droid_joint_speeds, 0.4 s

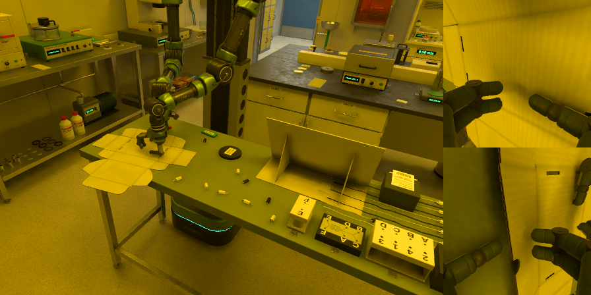R joints -26 -10 96 3 -95 15, 405 -77 864, 49 10 -87, 85 17 50, 34, tips 0 -26 130, 12 25 130, -12 25 130. L joints -25 19 59 -7 -81 -56, 535 -45 862, 9 -53 -84, -10 83 -54, 30, tips 0 22 126, 12 -25 130, -12 -25 130. Torso joints 794. Base. Camera 1391 813 1608, -75 -41 -52, -50 87 4

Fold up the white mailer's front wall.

[0.04, 0.10, 0.04, -0.01, -0.14, -0.03, 0.73, 0.000, 0.000, 0.000, 0.000, 0.000, 0.000, 0.000, 0.000, 0.000, 0.00, 0.00, 0.00, 0.00, 0.00, 0.00, 0.56, 0.000, 0.003, 0.000, 0.000, 0.000, 0.000, 0.000, 0.000, 0.000, 0.000, 0.000, 0.000, 0.000]
